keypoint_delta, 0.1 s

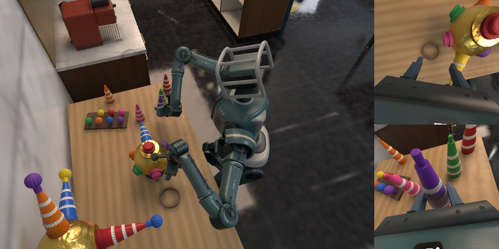R -178 1224 1016, -47 61 64, 85 14 50, 46. L -93 1065 516, -25 97 3, 13 0 99, 66. Base. Camera 1334, -1 81 59, 100 1 0

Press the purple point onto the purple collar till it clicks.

R519481485499510484492529466 B500500500
